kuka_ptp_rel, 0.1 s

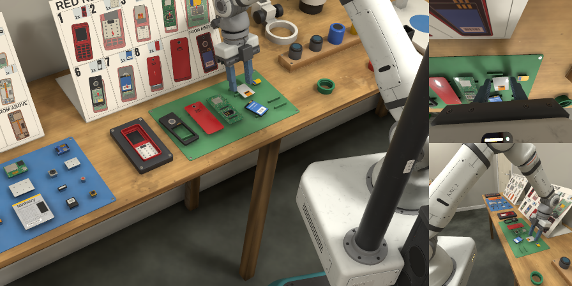R joints -31 41 97 2 60 4, 486 260 829, -27 -12 -95, 42 -91 0, 43. Torso joints 442. Camera -704 681 1886, 67 -20 -72, -23 -97 6

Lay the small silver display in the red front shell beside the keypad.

PTP_REL {A1 0.00, A2 -0.06, A3 0.07, A4 0.00, A5 -0.03, A6 0.00}
